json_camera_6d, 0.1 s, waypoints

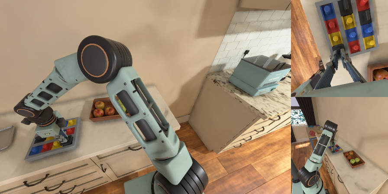R -438 219 577, -16 68 72, -30 -72 62, 11. Base. Camera 637, 0 -73 -68
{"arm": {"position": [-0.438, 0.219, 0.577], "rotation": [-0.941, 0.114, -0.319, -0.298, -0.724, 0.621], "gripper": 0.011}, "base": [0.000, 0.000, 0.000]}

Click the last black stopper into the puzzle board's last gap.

{"arm": {"position": [-0.438, 0.226, 0.583], "rotation": [-0.940, 0.119, -0.320, -0.303, -0.723, 0.621], "gripper": 0.000}, "base": [0.000, -0.001, 0.000]}
